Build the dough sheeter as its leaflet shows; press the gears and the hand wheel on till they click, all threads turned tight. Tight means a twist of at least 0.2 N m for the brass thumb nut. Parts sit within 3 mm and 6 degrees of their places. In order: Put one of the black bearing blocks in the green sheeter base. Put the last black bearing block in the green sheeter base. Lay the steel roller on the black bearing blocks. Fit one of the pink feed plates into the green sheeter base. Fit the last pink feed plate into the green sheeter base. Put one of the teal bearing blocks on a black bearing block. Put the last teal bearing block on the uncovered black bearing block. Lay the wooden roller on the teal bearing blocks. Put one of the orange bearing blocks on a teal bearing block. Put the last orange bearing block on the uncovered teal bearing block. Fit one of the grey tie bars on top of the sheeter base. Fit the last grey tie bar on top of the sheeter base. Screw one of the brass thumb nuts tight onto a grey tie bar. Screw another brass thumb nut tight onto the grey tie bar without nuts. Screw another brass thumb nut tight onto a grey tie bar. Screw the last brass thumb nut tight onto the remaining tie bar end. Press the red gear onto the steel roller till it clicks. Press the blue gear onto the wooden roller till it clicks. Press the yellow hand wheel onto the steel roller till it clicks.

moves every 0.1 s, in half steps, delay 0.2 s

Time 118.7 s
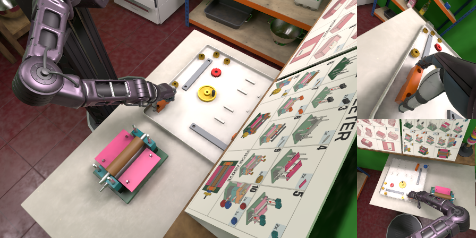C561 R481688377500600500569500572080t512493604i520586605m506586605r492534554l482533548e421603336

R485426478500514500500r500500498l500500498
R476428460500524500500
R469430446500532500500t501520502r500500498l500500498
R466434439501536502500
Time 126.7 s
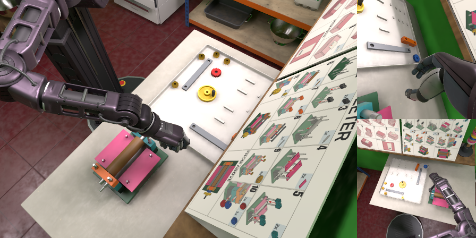C561 R497664323501598479600501509033t513517604i520562605m505562605r492534556l482533550e413599337

R593514540489462496500e593500504
R592516538489462496500
R593516537488460494500
R592516538490460494500
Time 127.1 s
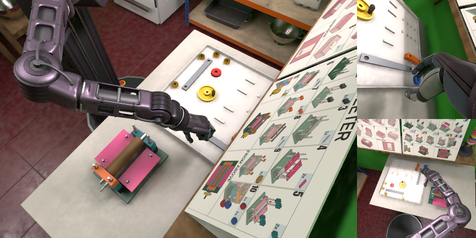C561 R515668330509596474594501535033t513516605i520562605m505562605r492534556l482533550e432599337

R590516539490460494500
R586518536490462494500
R568530525493472495500
R545538511496484495500
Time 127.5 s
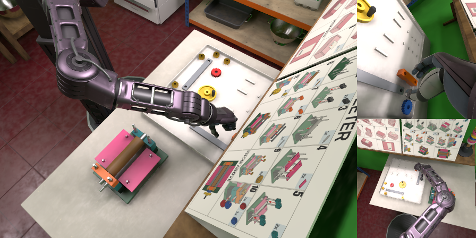C561 R537672338521594472579501562033t513516605i520562605m505562605r492534556l482533550e450605343

R521528503498492496500
R504510500
hold
R496498502
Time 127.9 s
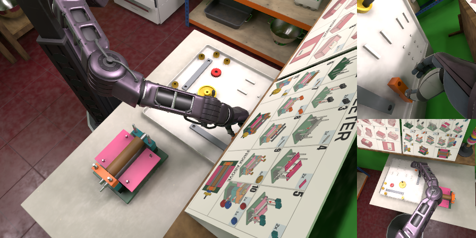C561 R543677339525593473574500568033t513516605i520562605m505562605r492534556l482533550e456611347

hold
R502512499
R509532491
R512552488
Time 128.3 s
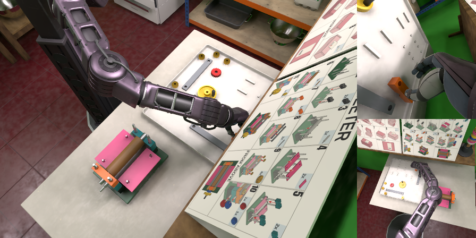C561 R543677339525593472574500568033t513516605i520562605m505562605r492534556l482533550e457612348

R510560493
R504548498
R500524500
hold
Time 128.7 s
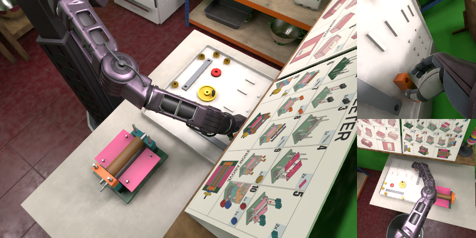C561 R545688337525593473574500568033t513516605i520562605m505562605r492534556l482533550e462621354

hold
hold
hold
hold
R496496502
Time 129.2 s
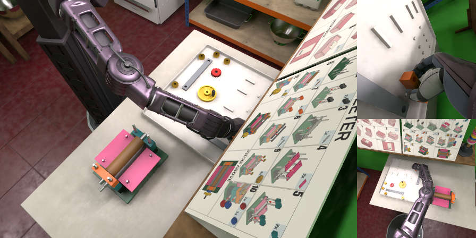C561 R545690337525593472574500568033t513516605i520562605m505562605r492534556l482533550e463621355

R495496503
hold
hold
hold
Rt500506500i500495500m500496500
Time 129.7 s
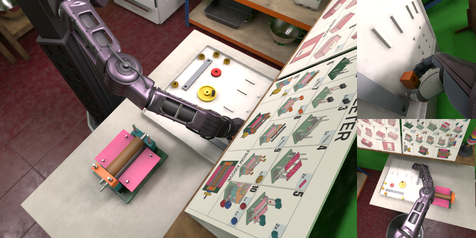C561 R545689337525593472574500567033t513516605i520562605m505562605r492534556l482533550e462621354

hold
Ri500495500m500496500
Rt500505500i500495500m500496500
Rt500504500i500495500m500496500
Rt500504500i500495500m500496500
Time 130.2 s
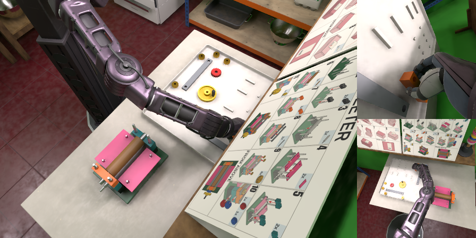C561 R545689337525593472574500567022t513522605i520556605m505558605r492534556l482533550e462621354

Rt500499500i500501500m500496500
Rt500505498i499498499m500499499r500500499
Rt501512496i499495498m500497498r500500498l500500498
Rt502518495i499491498m499495498
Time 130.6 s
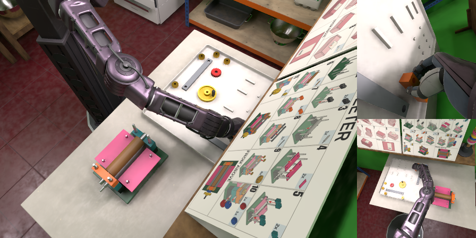C561 R545689337525593472574500568020t512522605i520555606m506555605r492534556l482533550e462621354

R499484503t502517495i499491498m499493498r500500497
R497462504l501500498
R490442507i498490497m500492497r500500498e475450467
R482430513r500500498l501500498
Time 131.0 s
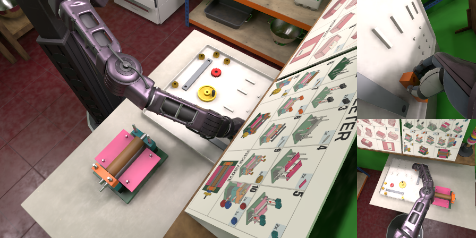C561 R545688337525593472574500568017t513525604i520555606m505555605r492534553l482533548e461619352

R460432513r500500498l500500498
R431442509500496500500
R407452505r500500498l500500498
R393458503500494500500
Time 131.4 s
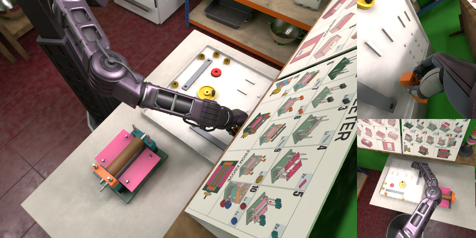C561 R540675339526593472574500568017t513525604i520554606m505555605r492534551l483533546e450607344

R389460500500494500500
R388462499501494502500r500501498l500501499
R388462499501494502500
R389462500501494502500
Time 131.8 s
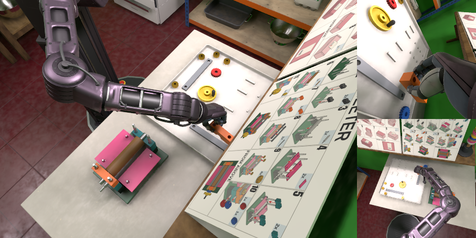C561 R516666339527592473571500571017t513525604i520554606m505555605r492534549l482533544e428601337

R391462500500494500500
R390464498500492500500e391480513
R388464499e390486520
R388462499499494503500e390490529
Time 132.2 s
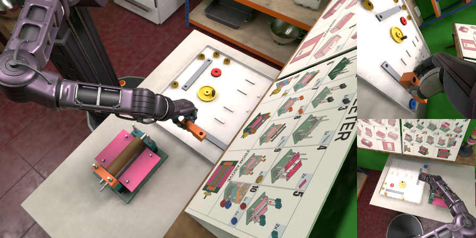C561 R497660338528593474569500573017t513525604i520554606m505555605r492535548l482534543e406596337

R390462498499494503500
R394464498501492502500
R410476497
R433494499500496500500
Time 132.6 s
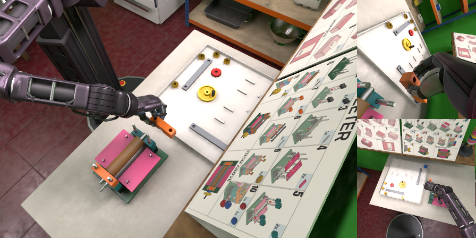C561 R475653338528593475566500575017t513525604i520554606m505555605r492535548l482534543e384594345

R460506499
R485506501
hold
Rt501515496r500501499l500501499
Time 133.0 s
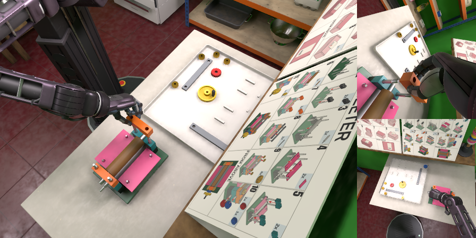C561 R462652338529593476564500577017t513525604i520554606m505555605r492535548l482534543e376594349

hold
hold
hold
R503500501
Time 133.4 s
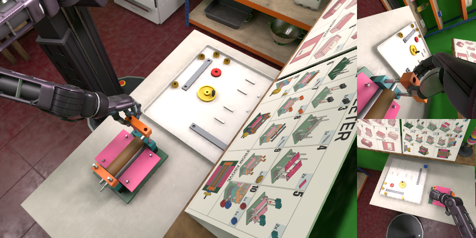C561 R462652338529593476564500577017t512525605i519554606m505555605r492536547l482535543e377594349

R504500500
hold
hold
hold
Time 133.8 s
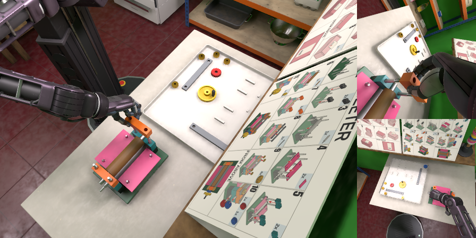C561 R463652337529593476564500577017t512525605i519554606m505555605r492536547l482535542e377594349

R500508504498502496500
R500516504499506494500
R502518504
R501518502
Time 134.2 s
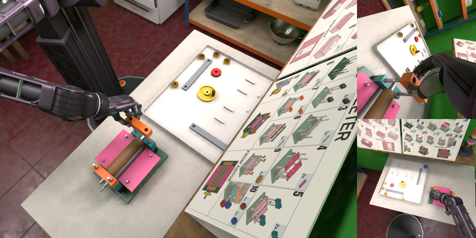C561 R463654338530592475565499576017t512525605i519554606m505555605r492536547l482535542e376595350

R501524502499500498500
R501532502
R501544502
R501550502
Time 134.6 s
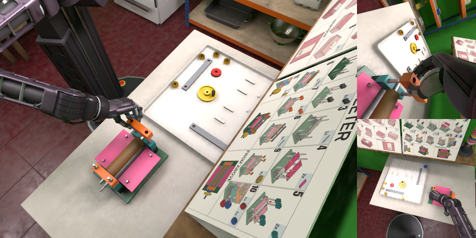C561 R463659338532591475566498575017t512525605i519554606m505555605r492536547l482535542e376596349

R501546502
R502532504
R502518504
hold
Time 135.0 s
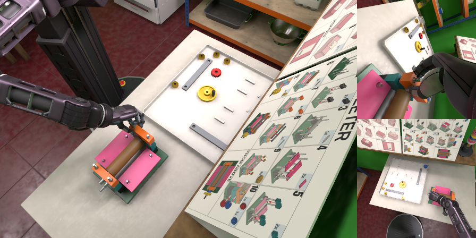C561 R463668338532592475566498575017t512525605i519554606m505555605r492536547l482535542e379599348

hold
Rt501512497i500494498m500495498
Rt500504499i500498499m500498499
Rt500499500i500501500m500501500
Rt500497500i499503500m500503500
Rt500495500i499505500m500505500
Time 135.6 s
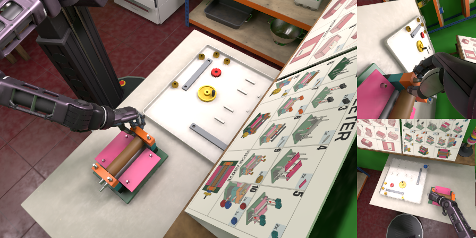C561 R463668338532591475566498575019t512523605i520555605m506556605r492536547l482535542e379599348

R503498501t501492500i500508500m500508500r500500503l500499501
Rt501495500i501506500m500504500r500499503l500499504
Ri501503500r500498506
Rr500499504l501499505
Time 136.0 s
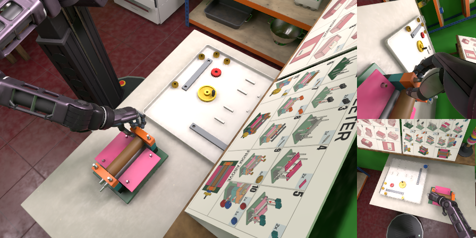C561 R463668337532591475566498575033t512517605i520562605m506562605r492535549l482534544e379599348

hold
R501494502r500500502l500500503
R501478502l500500502
R505458502501500502500r500500502
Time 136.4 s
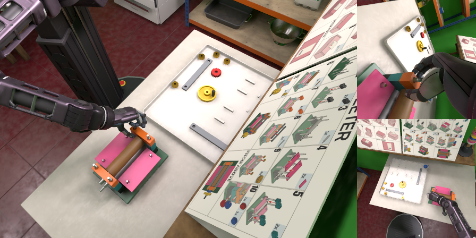C561 R463668337532591475566498575033t513516605i520562605m506562605r492534553l482533549e379599348

R529448504504500505500
R559448507507498510500
R588462506511498513500
R605480505512498516500
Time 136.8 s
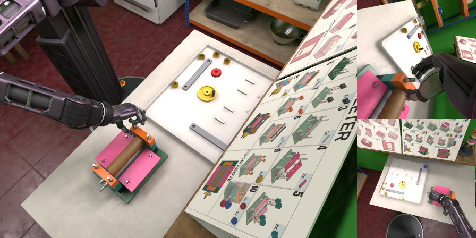C561 R466660338530593476566498575033t513516605i520562605m506562605r492534555l482533550e382596346

R610504507512498516500
R608522508512498516500
R606534508512498516500
R602542508512498516500
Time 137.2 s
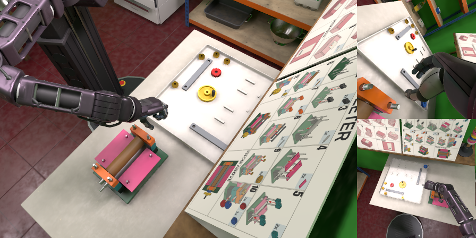C561 R485658339520597485564499576033t513516605i520562605m506562605r492534555l482533550e405597338

R599548507510498515500
R598550506510498515500
R596548505509498514500
R589548506511498513500e634536542
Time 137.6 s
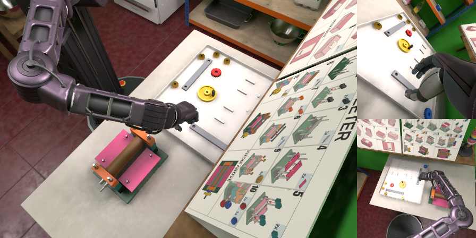C561 R506667340508599494563500577033t513516605i520562605m506562605r492534555l482533550e432601338

R563550505506498508500
R533548504502500504500
R507532501
hold
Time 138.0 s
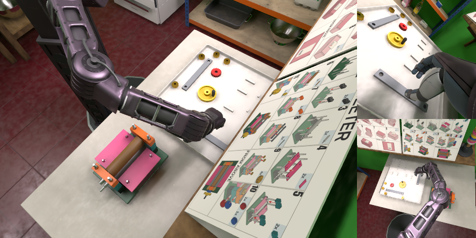C561 R521678342500600500562500578033t513516605i520562605m506562605r492534555l482533550e453609345

R498500501
hold
hold
hold
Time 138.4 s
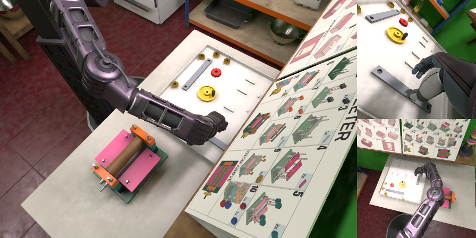C561 R522680341500600500562500578033t513516605i520562605m506562605r492534555l482533550e454610346

hold
R496496502
hold
hold
hold
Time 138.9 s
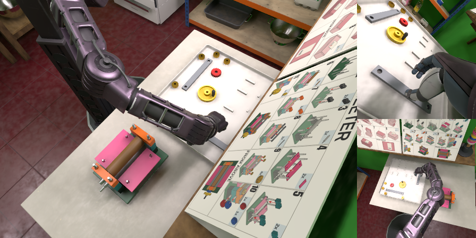C561 R521680341500600500562500578033t513516605i520562605m506562605r492534555l482533550e453609345

R498524501
R496548500
R496562502
R498554501500500500500
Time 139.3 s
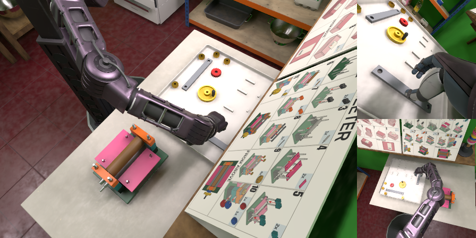C561 R521684341500600500562500578033t513516605i520562605m506562605r492534555l482533550e455612347

R499536503
hold
hold
hold
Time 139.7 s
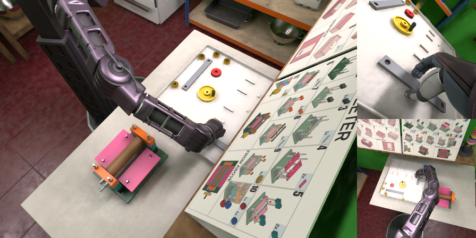C561 R521692341500600500562500578033t513516605i520562605m506562605r492534555l482533550e458618350

Rt500506500i500495500m500495500
hold
Rt500506500i500495500m500495500
Rt500505500i500494500m500495500
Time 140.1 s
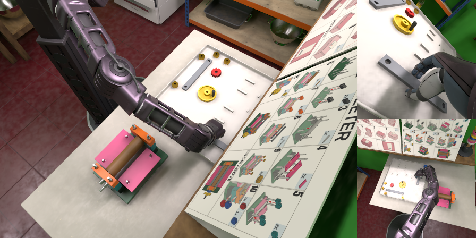C561 R521692341500600500562500578026t513520605i520559605m506558605r492534555l482533550e458618350

Rt500505500i500495500m500495500
Rt500505500i500494500m500495500
Rt500504498i499498499m500499499
Rt501511496i499496498m499496498r500500498l500500498
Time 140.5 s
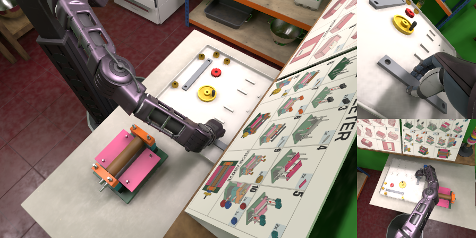C561 R521692341500600500562500578019t513523605i520554606m506555606r492534555l482533550e458618350

Rt502517494i499493497m499494497
Rt502517495m499493497r500500497l501500498
R499484503i499492498l501500498
R499462503r500500498
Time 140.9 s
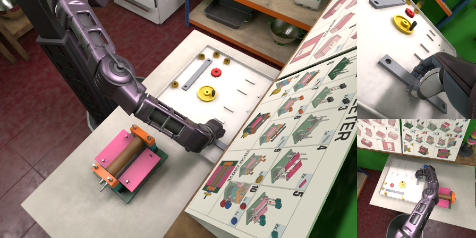C561 R521692341500600500562500578017t513525604i520555605m505555605r492534553l482533548e458618350

R493444495500506500500t501515495r500500498l500500498
R481438485500516500500r500500498l500500498
R474444473500528500500
R468454467500536500500i499491497r499500498l500500498
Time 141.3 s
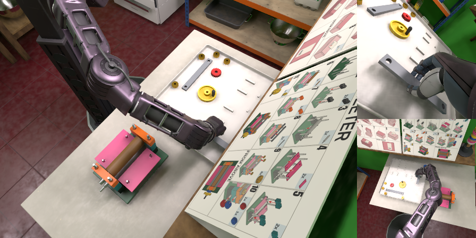C561 R519682339500600500568500574017t513525604i520555605m505555605r492534550l482533546e452612345

R466464463500538500500
R464468462500540500500
R464470462500540500500r500501498l500501499
R466470461500540500500
